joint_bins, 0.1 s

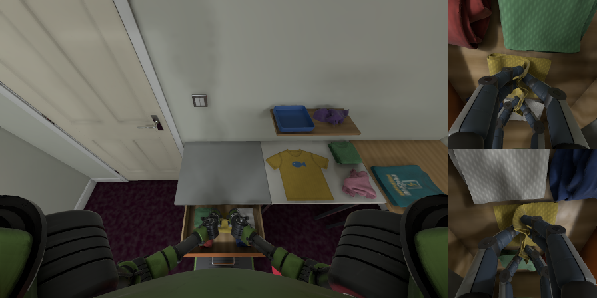R joints -50 -20 81 -45 -36 -97, 275 -43 723, 0 14 -99, -100 -2 -1, 0, tips 0 -6 147, 12 6 148, -12 6 148. L joints -52 -19 80 -46 -38 -94, 275 34 723, 1 -14 -99, 100 1 1, 0, tips 0 6 147, 12 -7 148, -12 -5 148. Torso joints 765. Base. Head 0 55. Camera 103 0 1760, 57 0 -82, 0 -100 0

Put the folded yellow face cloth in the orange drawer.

130 130 124 129 130 127 0 128 128 128 128 128 128 128 128 128 128 130 125 126 129 130 0 128 128 128 128 128 128 128 128 128 128 128 128 128 128 128
